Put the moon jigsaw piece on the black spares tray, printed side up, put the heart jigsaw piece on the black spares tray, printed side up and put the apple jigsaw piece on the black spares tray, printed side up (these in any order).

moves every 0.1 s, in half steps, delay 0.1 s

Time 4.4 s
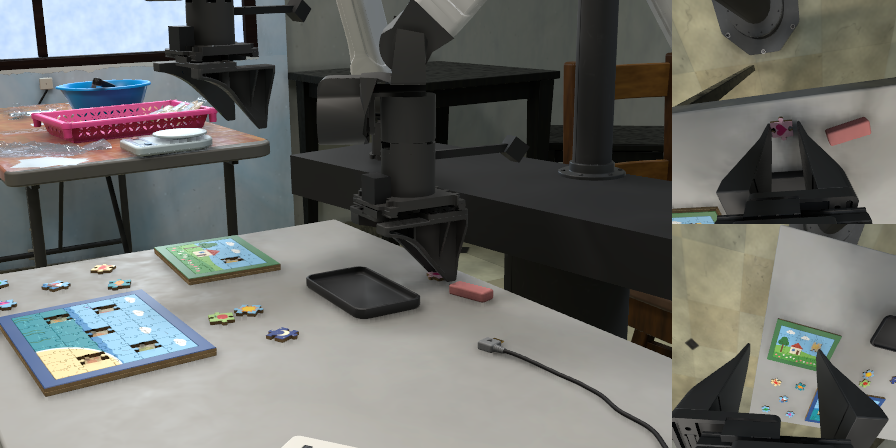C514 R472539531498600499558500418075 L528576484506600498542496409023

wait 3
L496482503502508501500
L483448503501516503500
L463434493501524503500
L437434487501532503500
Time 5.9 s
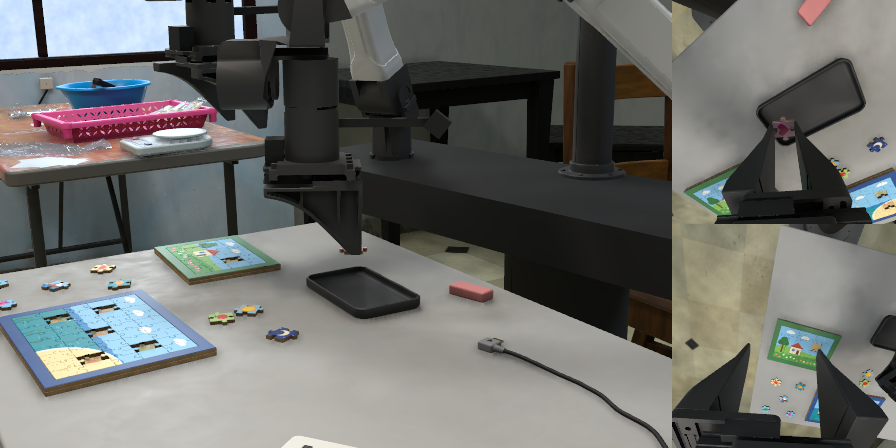C514 R472539531498600499558500418075 L504567479506600498496498400023

hold
hold
L491526496501500498500
L484540492
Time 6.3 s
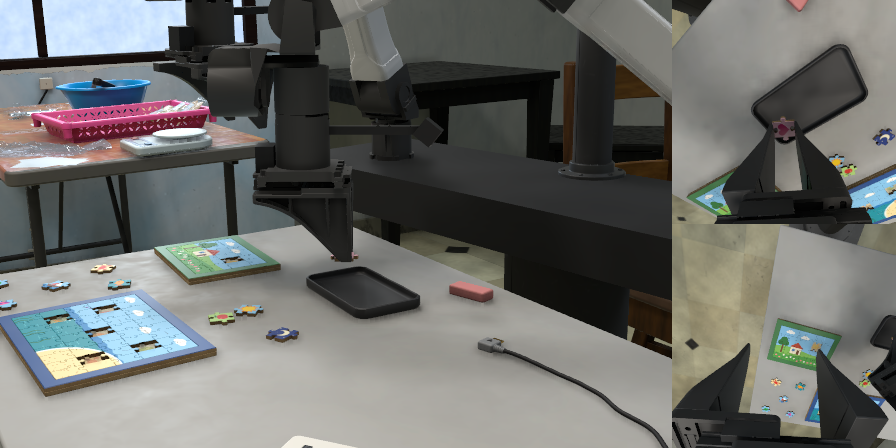C514 R472539531498600499558500418075 L501568479505600498491498400023

L488548492502502496500
L499546493
L502536496501500498500
L503532499499500497510
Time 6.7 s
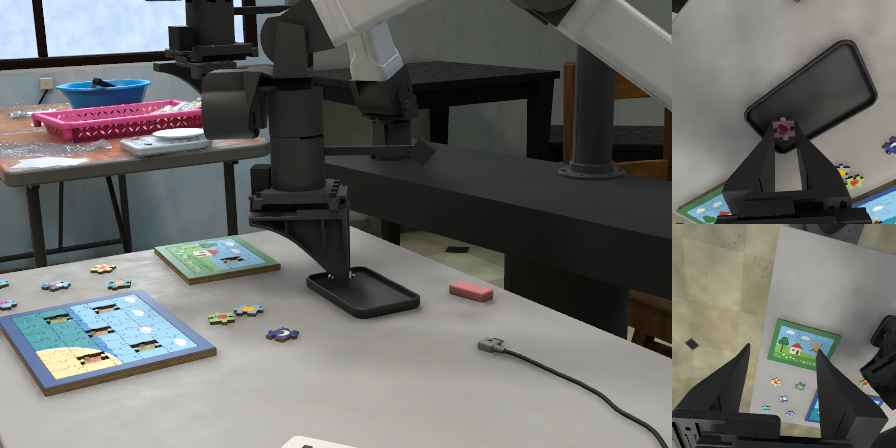C514 R472539531498600499558500418075 L500573478507600498491499400023

L505526498500500496505
hold
hold
hold
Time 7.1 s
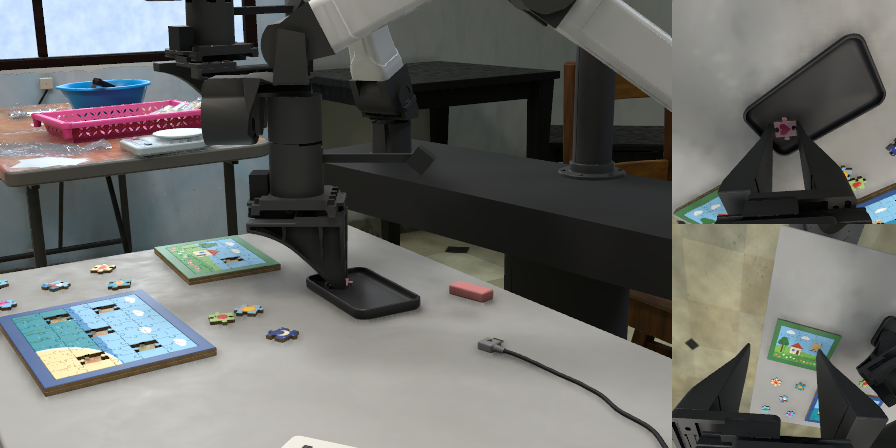C514 R472539531498600499558500418075 L500575478506600498490499400028

hold
L502484496501496503500
L492452489502490510514
L460442472501484521500
L424444450500480531500
L396454431499476539500
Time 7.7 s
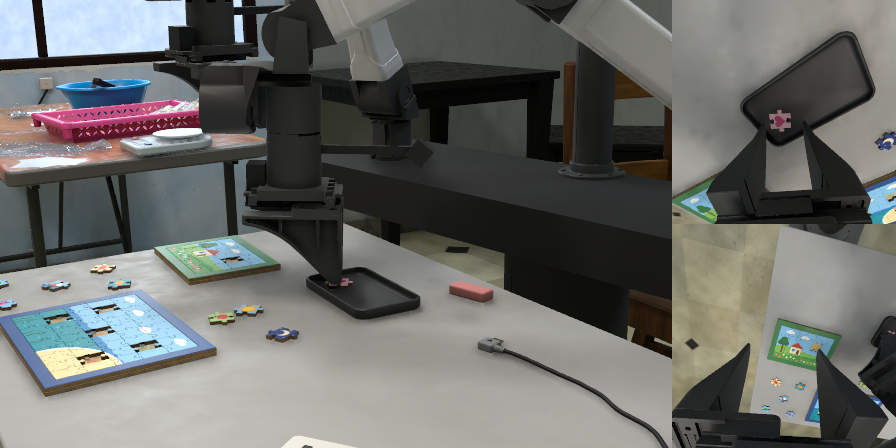C514 R472539531498600499558500418075 L497572476502600499496499400042

L379468421496476545500
L384494419495476542500
L399518424496476536500
L423530438496476531500
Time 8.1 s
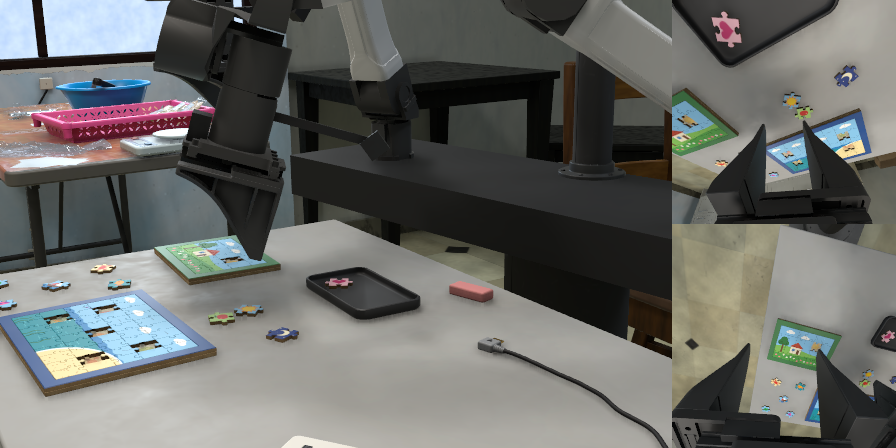C514 R472539531498600499558500418075 L479565464478597496510498400042

L441530451494478530500
L464522469494484522500
hold
hold
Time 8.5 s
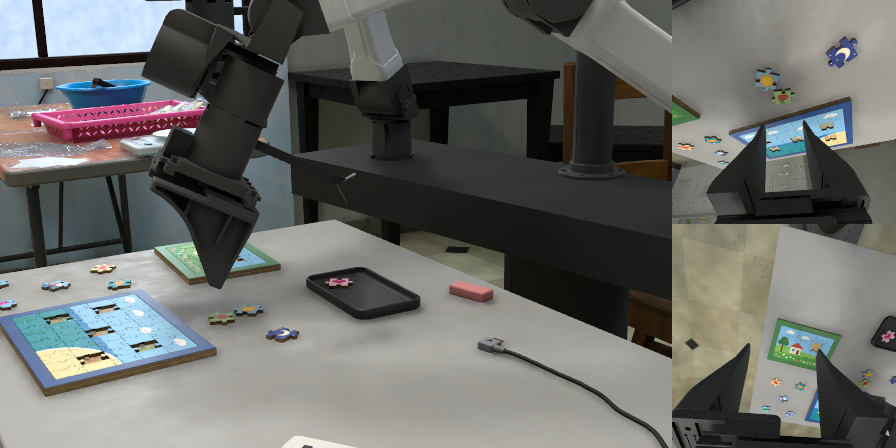C514 R472539531498600499558500418075 L469569457463592490521498402042

hold
L504532497502498496500
L504554502503498495500
L504566502503498495500
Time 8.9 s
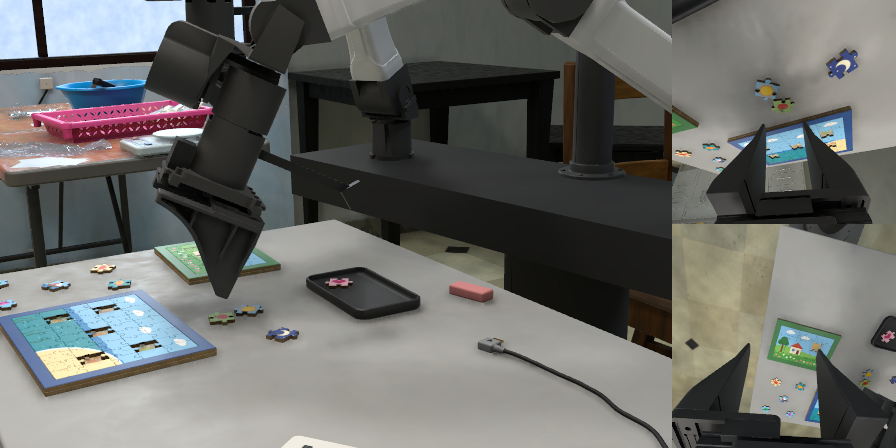C514 R472539531498600499558500418075 L469571457463593491521498402042

L504564500
L507554499501500494500
L507542499
hold
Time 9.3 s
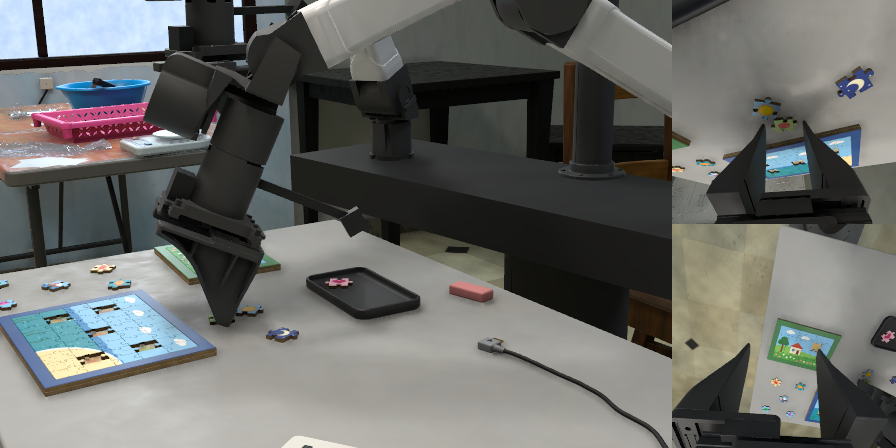C514 R472539531498600499558500418075 L469577457464593491521498402042

L505530498502500496460
L504532500502500496460
L505530503502500496469
hold
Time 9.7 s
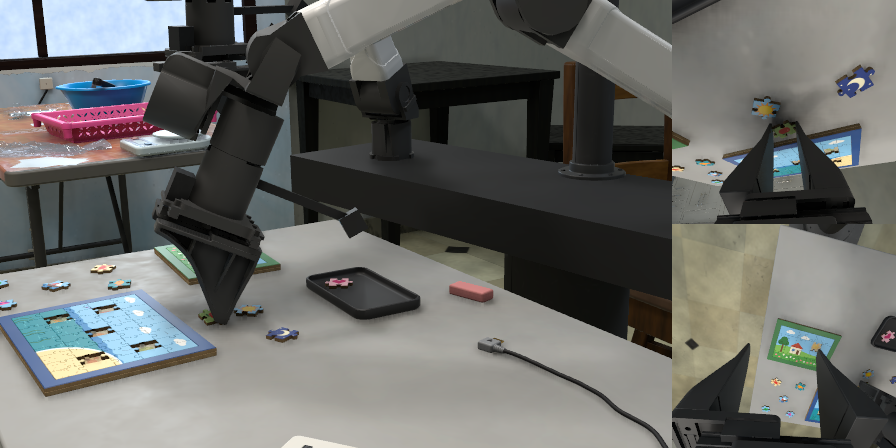C514 R472539531498600499558500418075 L468577457464593491521498402026

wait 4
L513496500502506496505
L521464503503514499500
L540448518502526501500
L558442531501534503500
